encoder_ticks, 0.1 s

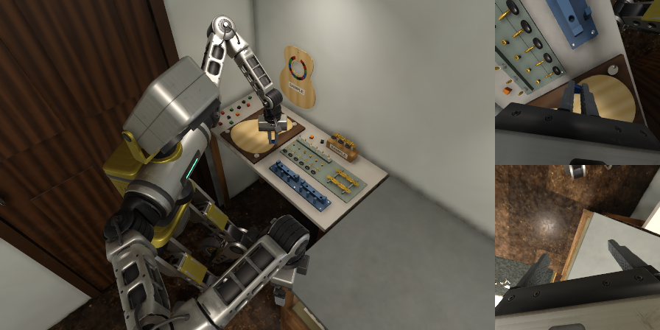R joints 106 45 -90 103 -76 99 -121, 428 -183 221, 0 0 -100, 0 100 0, 110. L joints 11 123 -46 134 -84 44 -51, 234 407 58, 1 -2 -100, -96 -26 -1, 13. Torso joints 355. Base. Camera 476 -446 950, -26 60 -76, 95 31 -8
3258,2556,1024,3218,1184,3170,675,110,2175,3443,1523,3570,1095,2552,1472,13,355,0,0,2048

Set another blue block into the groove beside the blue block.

3258,2556,1024,3218,1184,3170,675,110,2228,3462,1447,3536,1147,2542,1162,0,355,0,0,2048
